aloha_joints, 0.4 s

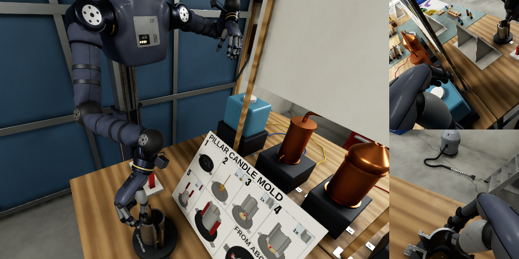R joints 21 22 -10 82 -15 -91 117, 575 -427 983, 43 -3 -90, -26 -96 -9, 0, tips 15 40 125, 24 53 126, 7 53 126, -10 43 56, -22 42 51. L joints 15 74 10 137 97 -79 25, 361 241 1295, -13 -22 -97, -87 50 0, 96, tips 15 12 123, 21 -106 124, 4 -106 125, -13 -107 122, -28 -104 102. Torso joints 908. Base. Camera 860 -591 1511, -50 66 -56, 77 64 7
[0.261, 1.297, 0.174, 2.392, 1.702, -1.375, 0.434, 1.00, 0.015, 0.012, 0.123, 0.021, -0.106, 0.124, 0.004, -0.106, 0.125, -0.013, -0.107, 0.122, -0.028, -0.104, 0.102, 0.364, 0.377, -0.176, 1.434, -0.254, -1.587, 2.045, 0.00, 0.015, 0.040, 0.125, 0.024, 0.053, 0.126, 0.007, 0.053, 0.126, -0.010, 0.043, 0.056, -0.022, 0.042, 0.051, 0.908, 0.000, 0.000, 0.000]

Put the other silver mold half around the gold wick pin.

[0.255, 1.294, 0.181, 2.391, 1.702, -1.377, 0.433, 1.00, 0.015, 0.012, 0.123, 0.021, -0.106, 0.124, 0.004, -0.106, 0.125, -0.013, -0.107, 0.122, -0.028, -0.104, 0.102, 0.368, 0.365, -0.184, 1.428, -0.263, -1.587, 2.052, 0.00, 0.016, 0.051, 0.120, 0.023, 0.049, 0.124, 0.006, 0.047, 0.123, -0.010, 0.043, 0.055, -0.021, 0.042, 0.051, 0.908, 0.000, 0.000, 0.000]
